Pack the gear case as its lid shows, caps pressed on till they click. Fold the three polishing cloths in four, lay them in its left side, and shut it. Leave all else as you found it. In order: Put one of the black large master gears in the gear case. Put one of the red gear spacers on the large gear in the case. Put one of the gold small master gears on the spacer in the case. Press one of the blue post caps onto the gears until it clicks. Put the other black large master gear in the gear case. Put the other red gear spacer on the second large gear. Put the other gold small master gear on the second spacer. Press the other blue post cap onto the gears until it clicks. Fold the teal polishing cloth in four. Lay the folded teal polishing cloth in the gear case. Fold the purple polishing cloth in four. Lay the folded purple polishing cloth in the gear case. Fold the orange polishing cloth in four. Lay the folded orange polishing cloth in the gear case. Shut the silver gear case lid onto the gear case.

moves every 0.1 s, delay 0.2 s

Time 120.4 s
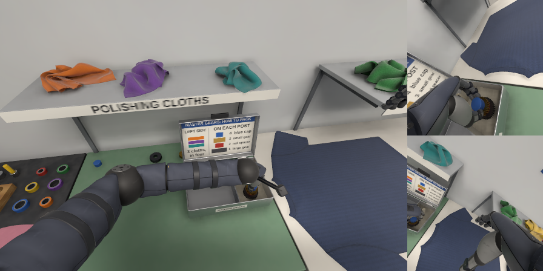C543 R613555326500600500499500600096t515488623i521606624m504606625r487607622l472604602e643550242 L551647344500600500442500418026t514474624i524434626m506432626r490457556l478458551e457590308 E500543

Lt501509500i499488499m500490499r500502504l501503503
L500500500i499491499m500494499r500501503l500501503
Li499496500r500501506l501502503
Lt500501500m500501500l500501505
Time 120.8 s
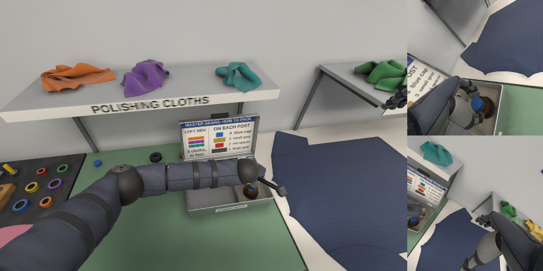C543 R613555326500600500499500600096t515488623i521606624m504606625r487607622l472604602e643550242 L551647343500600500442500418037t514479624i524428626m506426626r490458557l478459552e457590308 E500543

Li500501500r500501505
Lr500500502
Lr500500502l500500501
hold
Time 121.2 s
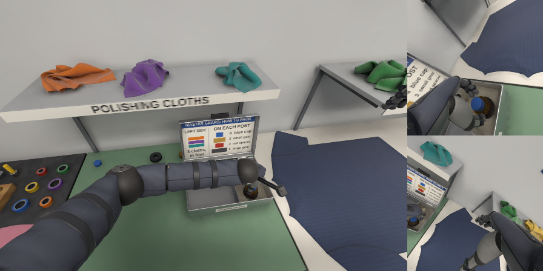C543 R613555326500600500499500600096t515488623i521606624m504606625r487607622l472604602e643550242 L551647343500600500442500418047t515484624i523422625m506422625r490460564l479461558e457590308 E500543

hold
L500491500t500508500i500491500m500491500
L499483500t500512500i500487500m500487500
L496481500501499500500t500511500
L491482499
